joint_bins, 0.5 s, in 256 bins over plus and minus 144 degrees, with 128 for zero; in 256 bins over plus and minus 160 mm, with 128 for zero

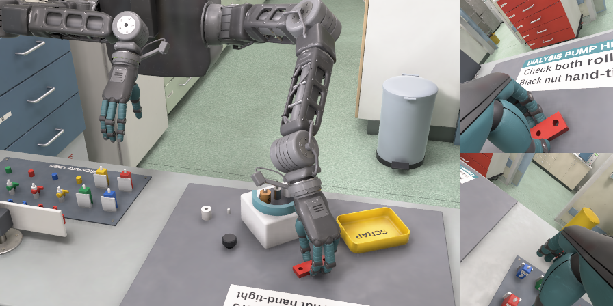R joints 107 11 -92 107 -111 90 -83, 451 89 177, 0 0 -100, 100 0 0, 96, tips 15 -12 123, 21 106 124, 4 106 125, -13 107 122. L joints -63 130 28 70 83 -39 69, 655 558 26, 0 1 -100, -77 -64 0, 21, tips 15 -28 124, 24 -63 126, 6 -64 125, -10 -43 56. Torso joints 274. Camera 1470 642 753, -83 -25 -50, -27 96 -3

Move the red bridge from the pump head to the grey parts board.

128 128 128 128 128 128 128 255 128 128 128 128 128 128 128 128 128 128 128 128 130 128 128 129 129 127 127 80 127 142 131 129 116 130 128 121 130 128 128 129 128
